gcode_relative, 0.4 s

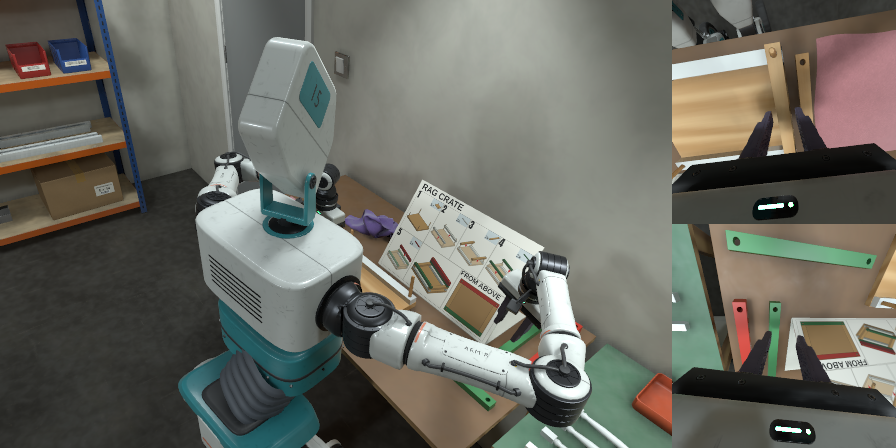R 474 -350 105, 20 20 -96, 19 95 24, 46. L 387 209 70, 0 0 -100, 15 99 0, 42. Base. Camera -429 -597 941, 61 57 -56, 70 -71 4

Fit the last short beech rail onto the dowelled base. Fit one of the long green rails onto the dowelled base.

T1 G91 G1 X66.3 Y-22.3 Z-34.5 A-4.1 B-14.1 C0.3 S49.1
T2 G91 G1 X22.9 Y43.9 Z-6.7 A0.0 B0.0 C0.0 S45.0
